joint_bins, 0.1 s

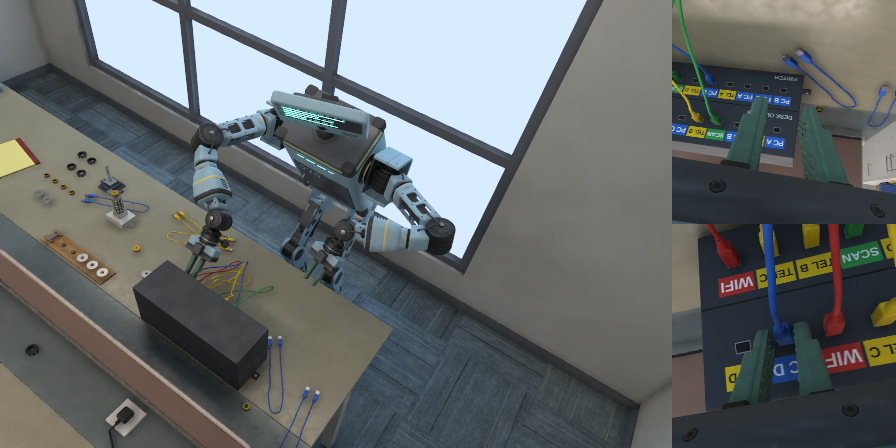R joints 131 17 -122 81 56 -49 86, 720 -108 146, 71 1 -70, -1 100 0, 18. L joints 133 65 -107 133 56 -62 66, 510 244 196, 63 -14 -77, 21 98 0, 27. Torso joints 380. Base. Camera 1411 749 1568, -62 -31 -72, -55 82 12

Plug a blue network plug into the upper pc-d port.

128 128 128 128 128 128 128 62 128 128 128 128 128 128 128 62 128 128 128 128
